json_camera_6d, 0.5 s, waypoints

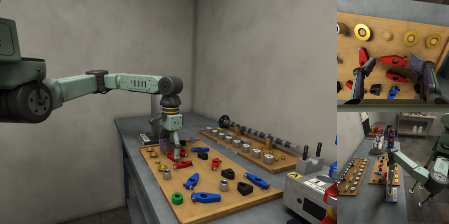R 8 148 680, 0 98 21, -46 -18 87, 85. Base. Camera 327, 0 -98 -21
{"arm": {"position": [0.008, 0.148, 0.680], "rotation": [-0.886, 0.096, -0.454, -0.464, -0.184, 0.866], "gripper": 0.085}, "base": [0.000, 0.000, 0.000]}

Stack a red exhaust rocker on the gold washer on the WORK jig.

{"arm": {"position": [0.007, 0.160, 0.683], "rotation": [-0.890, 0.095, -0.446, -0.456, -0.185, 0.870], "gripper": 0.085}, "base": [0.000, 0.000, 0.000]}
